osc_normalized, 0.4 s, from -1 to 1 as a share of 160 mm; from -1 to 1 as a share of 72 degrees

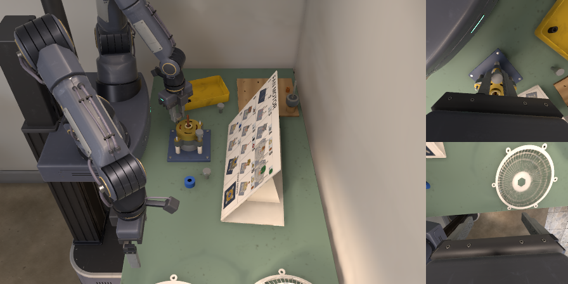R 231 -542 256, 0 0 -100, 0 -100 0, 110. L 276 18 115, 0 0 -100, 72 70 0, 24. Base. Camera 402 -1026 1086, 0 69 -73, 100 0 0

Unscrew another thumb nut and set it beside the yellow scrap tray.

[0.000, 0.000, 0.000, 0.000, 0.000, 0.000, -1.00, 0.002, 0.000, 0.001, 0.000, 0.000, 0.027, 0.28, 0.000, 0.000, 0.000]
